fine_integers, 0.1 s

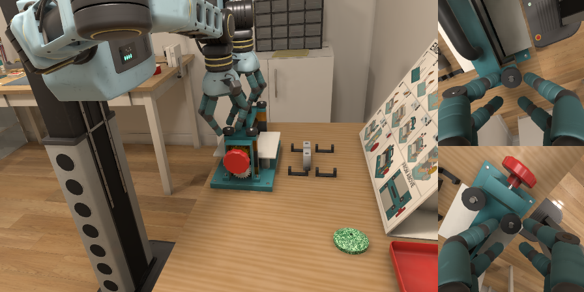R 355 -74 943, 0 0 -100, -80 -60 0, 31, tips 18 -24 132, 19 23 131, -19 19 130, -19 -18 130. L 373 98 944, 0 0 -100, -93 37 0, 30, tips 19 24 131, 19 -22 131, -19 -19 130, -19 17 130. Base. Camera 546 -757 1257, -26 85 -46, 96 24 -10
35489,-7396,94333,-28112,14024,79,3054,1837,-2381,13157,1857,2294,13150,-1857,1887,13045,-1857,-1847,13028,37325,9824,94361,17599,-26020,-62,3004,1891,2388,13122,1857,-2236,13137,-1857,-1857,13007,-1857,1742,12990,0,0,0

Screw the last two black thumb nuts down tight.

35023,-7974,94290,-30495,7611,92,3499,1838,-2563,13127,1857,2494,13150,-1857,2487,13145,-1857,-2369,13126,36654,9942,94312,22707,-21681,-69,3441,1887,2502,13131,1857,-2552,13145,-1857,-2375,13105,-1857,2442,13090,11,11,3
